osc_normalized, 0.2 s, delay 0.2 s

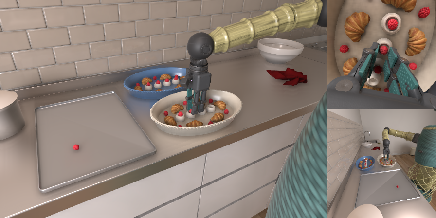R 605 -161 44, 0 -1 -100, 99 -16 0, 22. Base. Camera 107 366 475, 68 -51 -53, -60 -80 1

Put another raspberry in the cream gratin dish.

[0.019, 0.114, 0.136, 0.000, 0.000, 0.000, 1.00, 0.000, 0.000, 0.000]
